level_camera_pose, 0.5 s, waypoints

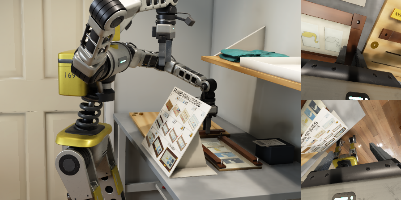R 55 166 1493, 0 100 0, -20 0 -98, 110. L 275 541 1983, 1 100 0, -24 0 97, 27. Base. Camera 600, 1 20 98, 100 -3 0
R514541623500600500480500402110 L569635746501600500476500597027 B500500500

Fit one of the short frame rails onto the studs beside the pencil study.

L569636746501600500476500597018
